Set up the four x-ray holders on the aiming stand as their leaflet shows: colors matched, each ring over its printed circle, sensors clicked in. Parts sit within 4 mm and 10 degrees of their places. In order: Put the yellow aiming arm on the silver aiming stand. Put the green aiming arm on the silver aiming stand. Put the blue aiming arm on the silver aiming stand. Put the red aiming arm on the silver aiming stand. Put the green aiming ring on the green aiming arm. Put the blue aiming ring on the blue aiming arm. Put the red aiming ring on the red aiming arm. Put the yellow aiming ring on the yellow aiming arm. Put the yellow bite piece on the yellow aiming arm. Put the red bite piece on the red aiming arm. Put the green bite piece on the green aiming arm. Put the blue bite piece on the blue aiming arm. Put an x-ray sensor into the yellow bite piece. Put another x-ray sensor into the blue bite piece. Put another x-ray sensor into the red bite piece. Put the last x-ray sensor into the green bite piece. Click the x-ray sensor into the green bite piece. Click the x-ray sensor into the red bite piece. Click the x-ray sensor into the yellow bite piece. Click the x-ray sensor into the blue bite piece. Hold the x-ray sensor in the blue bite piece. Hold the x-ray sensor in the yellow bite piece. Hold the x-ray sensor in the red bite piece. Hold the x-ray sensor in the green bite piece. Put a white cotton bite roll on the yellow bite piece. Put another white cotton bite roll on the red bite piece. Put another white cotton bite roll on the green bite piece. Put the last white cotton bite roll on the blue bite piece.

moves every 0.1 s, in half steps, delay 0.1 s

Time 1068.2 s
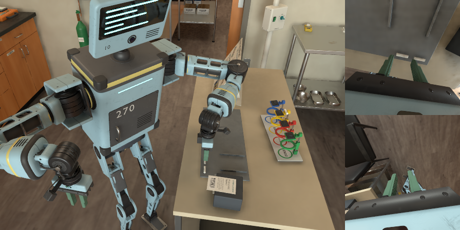C537 R418696388500600499402501521029e343650406 L534734481500600500490500400047e569659546

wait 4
L500504500
L500508500499500501500
L500516503
L500524503
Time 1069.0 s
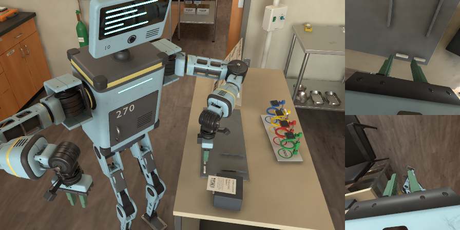C537 R418696388501600499402501521029e343650406 L534734481500600500490500400047e569660546

L500532500
L500532500
L500524500
L500516500
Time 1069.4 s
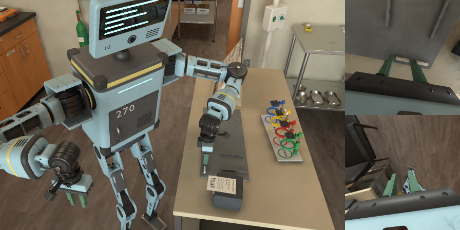C537 R418696388501600499402501521029e343650406 L534741481500600500490500400047e569663546

hold
hold
L499500499500500500460
L499500499500500500460
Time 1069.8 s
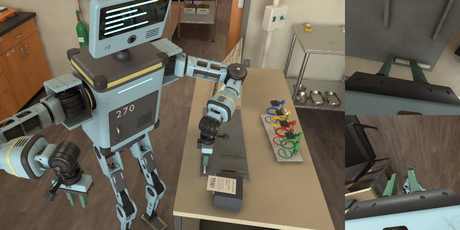C537 R418696388501600499402501521029e343650406 L534743481500600500490500400047e569664546

L500500500500500500460
L501500501500500500490
L500500500500500500490
L500500500500500500490
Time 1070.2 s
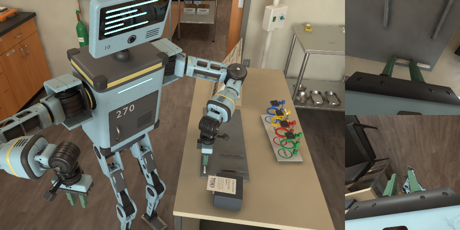C537 R418696388501600499402501521029e343650406 L534743481500600500490500400037e569664546

hold
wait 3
L500486500
L501470501
L508450503
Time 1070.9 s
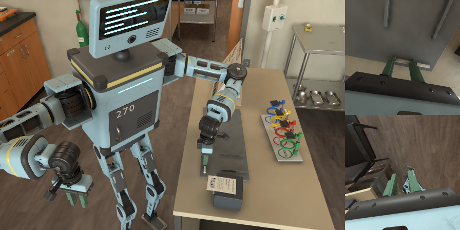C537 R418696388500600499402501521029e343650406 L534742481500600500490500400037e569664546

L522438506
L550434516500498497500
L577438523e507458557
L594446530500498497500
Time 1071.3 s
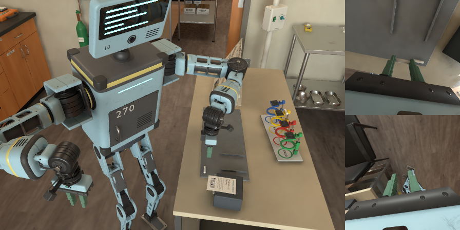C537 R418696388501600499402501521029e343650406 L540729483501600499491499400037e570658552

L605452533500496494500
L605456533
L608462533500498494500
L611466533500498494500
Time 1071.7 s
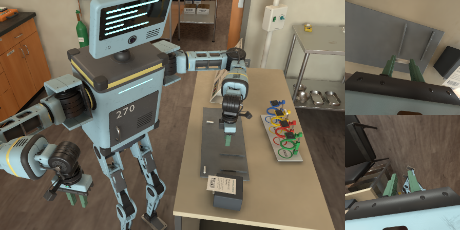C537 R418696388501600499402501521029e343650406 L561718490503600499493499400037e570652566

L609468534500496494500e493486534
L609470534500496494500e494486528
L609472534500498494500e495490518
L612476534500498494500
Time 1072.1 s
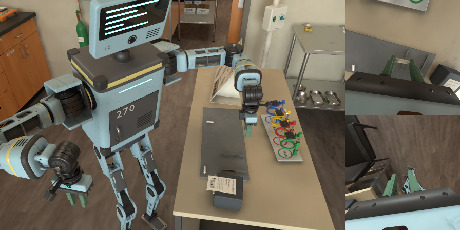C537 R418696388501600499402501521029e343650406 L585711498506600499495500400037e569649574

L612476534499496493500
L612480534499496493500
L614482536502496493500
L612486534502498493500
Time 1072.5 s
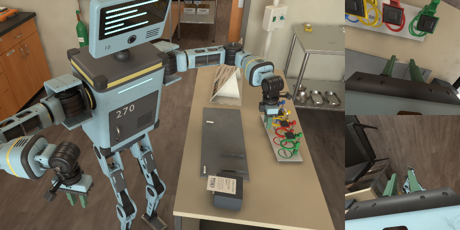C537 R418696388501600499402501521029e343650406 L609705506510600499497499400037e568648575

L607488531500498494500e507492466
L591496527500498494500
L572500520500498494500
L548506513
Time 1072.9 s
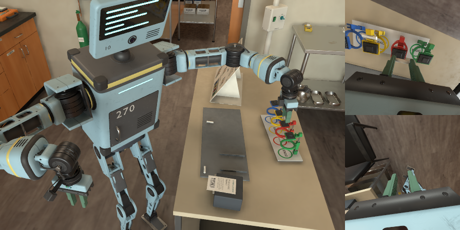C537 R418696388500600499402501521029e343650406 L631703513513599500499500400037e570648568

L525510506
L510510502
hold
hold
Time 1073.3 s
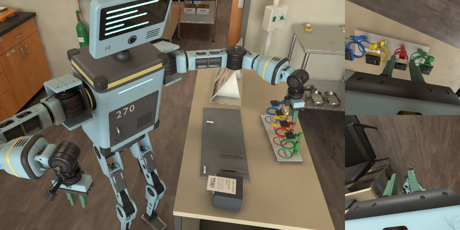C537 R418696388501600499402501521029e343650406 L638705515514599500499500400037e570649564

hold
L501500499
hold
hold
hold
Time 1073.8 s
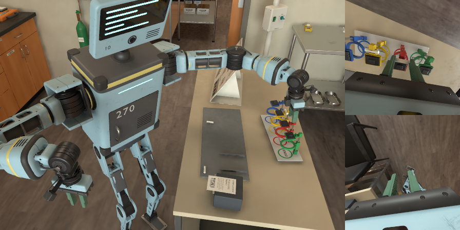C537 R418696388501600499402501521029e343650406 L638705515514599500500500400037e570649563

L500506500
L500510500500500497500
L500514500
L501514501
L503514500
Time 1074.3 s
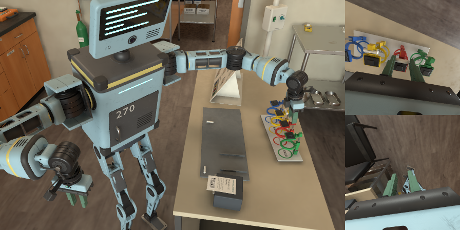C537 R418696388501600499402501521029e343650406 L638707515515599500500500400037e570650564

L501512499
L501512499
L503514500
L501512501
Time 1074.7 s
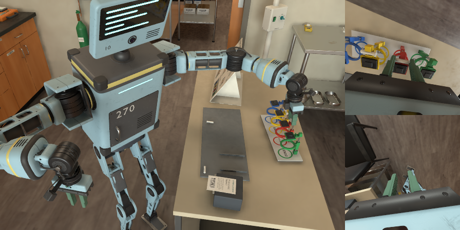C537 R418696388501600499402501521029e343650406 L639710515515599500500500400037e570651564

L500508500
hold
hold
hold
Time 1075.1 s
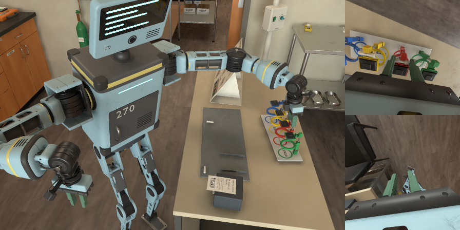C537 R418696388501600499402501521029e343650406 L639711515515599500500500400037e570652563

hold
L500500500500500500513
hold
hold
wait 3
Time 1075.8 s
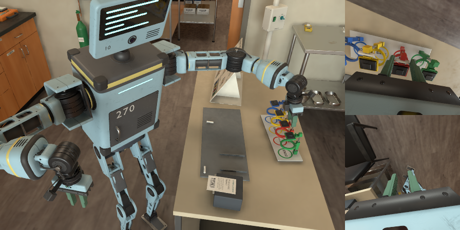C537 R418696388501600499402501521029e343650406 L639711515515599500500500400048e570651563

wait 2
L500498500
L500486500
L499470499
L486458494
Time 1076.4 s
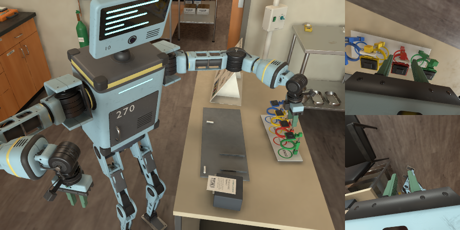C537 R418696388501600499402501521029e343650406 L639709515515599500500500400050e570651563

L468454486500500503500
L437470471501502504500e495480524
L408490458501502504500e495486530
L390508453500502506500e496498525
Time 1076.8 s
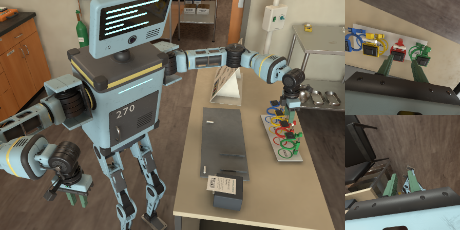C537 R418696388501600499402501521029e343650406 L629702511514599500499500400050e570647567

L385518451500502506500e497504517
L387526450500504506500e498504507
L387532450501504507500
L387532450501502507500
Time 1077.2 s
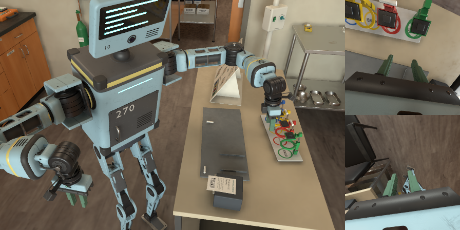C537 R418696388500600499402501521029e343649406 L605706500511599500496500400050e569647571

L388532449500502506500
L388538451500504506500
L388538451500504506500e504506461
L392538453500502506500e504506452
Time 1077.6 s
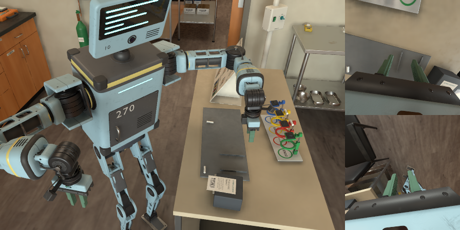C537 R418696388501600499402501521029e343650406 L581713489508600500494500400050e570650566

L393538450500502506500e503512445
L392544453501504507500e500518436
L392540453500504506500e496518432
L394542454500502506500e492522428
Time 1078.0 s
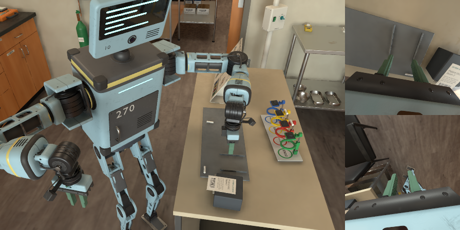C537 R418696388501600499402501521029e343650406 L558722478504600500492500400050e571652554

L401542456500502506500e489526428
L415540462e486524433
L433534470500502503500
L457522480
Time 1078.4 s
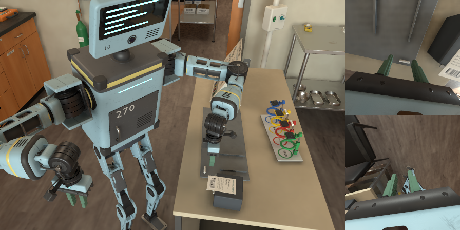C537 R418696388500600499402501521029e343650406 L537731469501600500491500400050e568657538

L476516489
L489510497
L496504498
hold
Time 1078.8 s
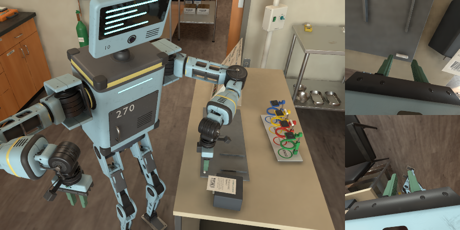C537 R418696388500600499402501521029e343649406 L532734466501600500490500400050e567660533

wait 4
L500502500
L501506501500500503500
L500516503
L499524501
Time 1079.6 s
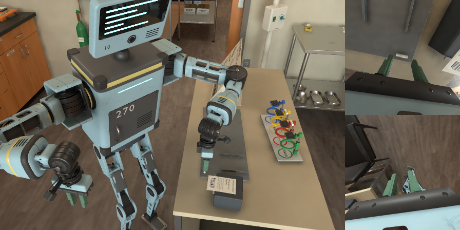C537 R418696388501600499402501521029e343649406 L532734466500600500490500400050e567660533

L499530501
L500530500
L500524500
L500516500
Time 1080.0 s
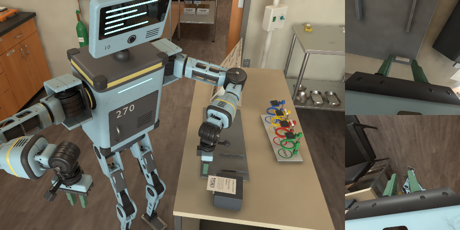C537 R418696388501600499402501521029e343650406 L532740467499600500490500400050e566664533

hold
hold
L500500500500500500460
L500500500500500500460
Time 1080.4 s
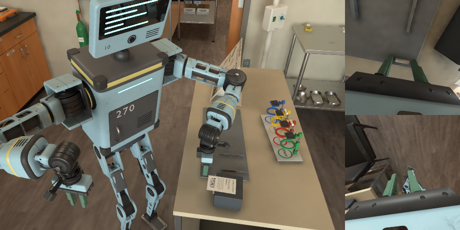C537 R418696388501600499402501521029e343649406 L532742467499600500490500400050e566665533

L500500500500500500460
L500500500500500500490
L500500500500500500490
L500500500500500500490
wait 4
L500486500
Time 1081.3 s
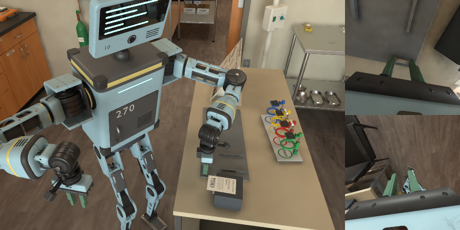C537 R418696388501600499402501521029e343649406 L532742467499600500490500400037e566665533

L500470500
L508452500
L521440505
L551434513500500497500e513456534
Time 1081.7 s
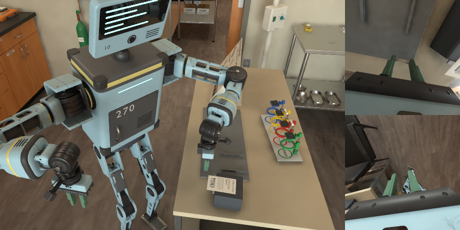C537 R418696388501600499402501521029e343649406 L534734467499600500490500400037e567662534

L579436519502498496500
L598444523500496497500
L605452524499498496500
L607460526500498494500
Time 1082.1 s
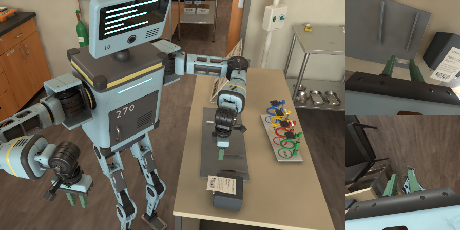C537 R418696388501600499402501521029e343650406 L551721471502600499492500400037e569654543

L608462524500496494500
L611464524500496494500e502480537
L612468526500498494500e501482530
L612470526500498494500e501488521
